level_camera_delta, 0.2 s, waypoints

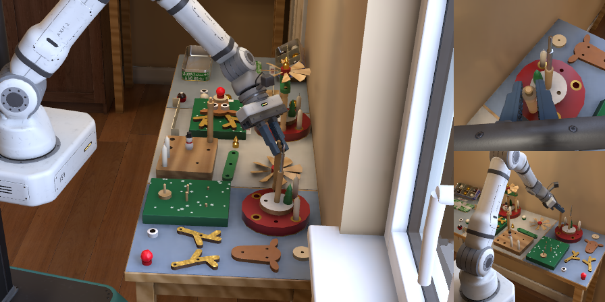R 142 896 1534, 45 69 -58, -79 0 -61, 16. Camera 1052, 1 51 86, 100 -2 0

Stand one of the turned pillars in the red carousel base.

R500506500500500500494
